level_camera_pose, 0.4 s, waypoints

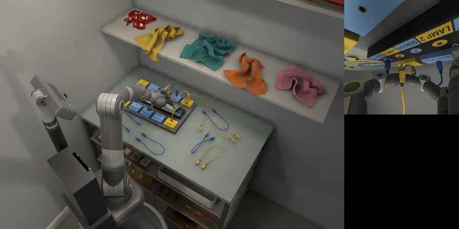R 28 1299 1262, 76 59 27, -29 -7 95, 6, tips 0 -15 157, 30 108 170, 0 15 159, -30 126 156. Base. Camera 1381, 0 74 67, 100 0 0
R507825565576559527471493595006t500500500i500500500m500500500r500500500 B500500500

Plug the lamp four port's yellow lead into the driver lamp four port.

R509827566579556527472493596000t500510493i500506496m500488494
